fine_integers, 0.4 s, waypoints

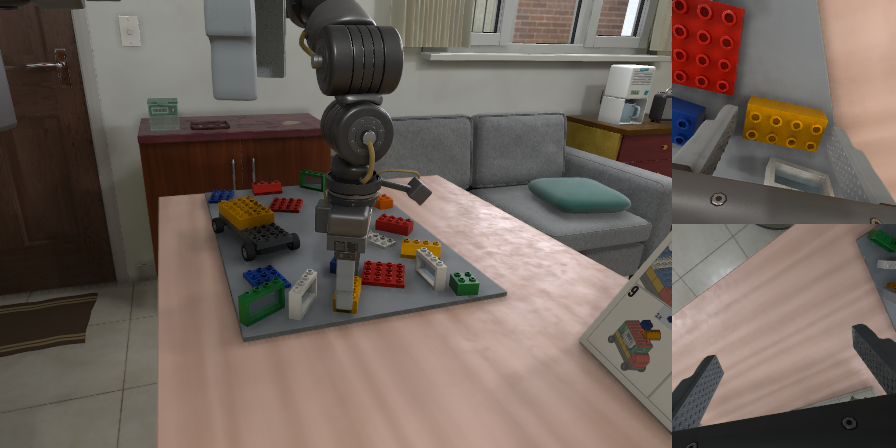R 457 -74 1161, 0 0 -100, 0 100 0, 110. L 524 191 865, -1 0 -100, -12 -99 0, 76. Base. Camera 510 -375 1184, -1 92 -38, 100 2 2
45692,-7432,116150,1,-31413,-4,11000,52386,19142,86456,-31346,1874,134,7625,0,0,0

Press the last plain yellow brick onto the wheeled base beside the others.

45708,-7409,116134,1,-31414,-3,11000,52394,19156,85637,-31363,1712,87,5125,-10,0,2
